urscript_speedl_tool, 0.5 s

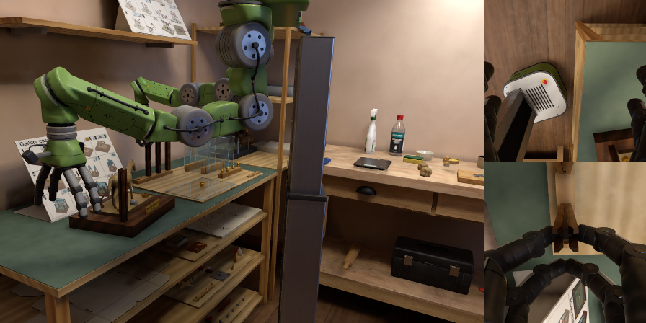R -431 349 1773, 4 100 8, 87 1 -49, 13, tips 18 -14 146, 18 16 146, -18 5 145, -18 -5 146. L -380 310 835, 0 100 0, -88 0 48, 126, tips 18 74 147, 18 -74 147, -18 -74 147, -18 74 147. Base. Camera 1356, 1 23 97, 100 -4 0

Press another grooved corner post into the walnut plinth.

speedl(in_tool([-0.003, 0.003, -0.038, 0.00, 0.00, 0.00]), a=5) # right
rq_move(255) # right
set_thumb([0.000, 0.006, -0.004]) # right
set_index([0.000, -0.007, -0.005]) # right
set_middle([0.000, -0.007, -0.005]) # right
set_ring([0.000, 0.009, -0.007]) # right
speedl(in_tool([0.000, 0.000, 0.000, 0.00, 0.00, 0.00]), a=5) # left
rq_move(0) # left
set_thumb([0.000, 0.000, 0.000]) # left
set_index([0.000, 0.000, 0.000]) # left
set_middle([0.000, 0.000, 0.000]) # left
set_ring([0.000, 0.000, 0.000]) # left
set_base([0.000, 0.000, 0.000])
